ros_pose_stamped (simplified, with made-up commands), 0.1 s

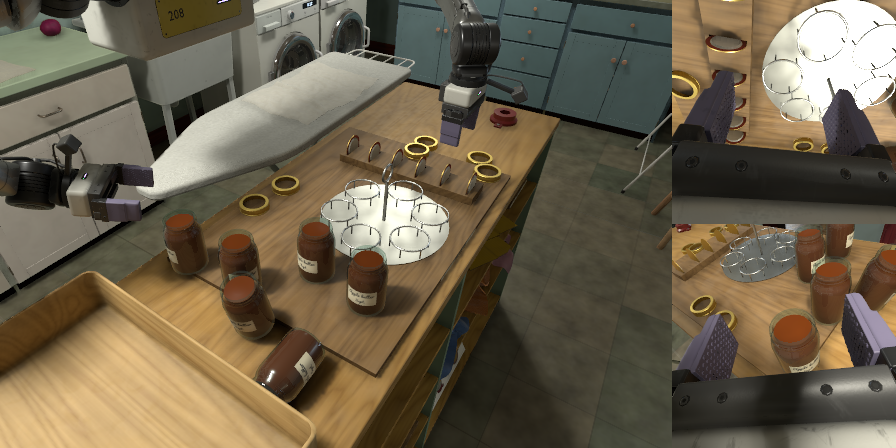R 173 -286 190, 76 63 -16, 64 -77 0, 94. L 566 206 217, 0 0 -100, 0 -100 0, 79. Base. Camera 837 -653 658, -43 65 -62, 83 56 0
right_pose: {position: {x: 0.1728, y: -0.2857, z: 0.1895}, orientation: {x: -0.714, y: -0.259, z: -0.611, w: 0.222}}
right_gripper: {position: 0.0940}
left_pose: {position: {x: 0.5663, y: 0.2061, z: 0.2167}, orientation: {x: 1.000, y: 0.000, z: -0.001, w: 0.001}}
left_gripper: {position: 0.0790}
base: {forward: 0.0000, left: 0.0000, turn_left: 0.000}

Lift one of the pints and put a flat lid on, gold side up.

right_pose: {position: {x: 0.1724, y: -0.2857, z: 0.1897}, orientation: {x: -0.715, y: -0.259, z: -0.611, w: 0.222}}
left_pose: {position: {x: 0.5714, y: 0.2432, z: 0.1737}, orientation: {x: 1.000, y: 0.000, z: 0.000, w: 0.000}}
base: {forward: 0.0000, left: 0.0003, turn_left: 0.000}
